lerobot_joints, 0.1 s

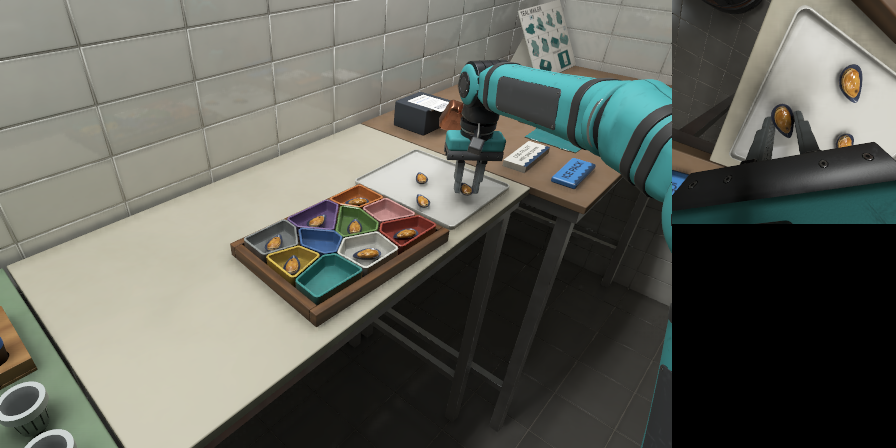R joints 27 10 91 0 79 12, 676 -319 36, 0 0 -100, 63 77 0, 28. Camera 146 433 539, 66 -50 -57, -60 -80 0
{"j1.pos": 27.5, "j2.pos": 9.5, "j3.pos": 91.0, "j4.pos": 0.1, "j5.pos": 79.4, "j6.pos": 11.8, "grip.pos": 25}

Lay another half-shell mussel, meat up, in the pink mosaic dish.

{"j1.pos": 26.1, "j2.pos": 8.9, "j3.pos": 88.4, "j4.pos": 0.1, "j5.pos": 82.7, "j6.pos": 5.2, "grip.pos": 23}
